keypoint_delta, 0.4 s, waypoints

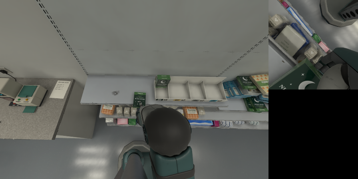R 43 768 272, -8 37 92, -6 92 -38, 36, tips 15 21 125, 21 72 125, 4 72 125. Base. Head 90 62. Camera 890, 0 88 47, 100 0 0

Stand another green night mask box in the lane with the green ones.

R500500499500507497501493503t500506500i500495500m500495500 B500500500 E499500
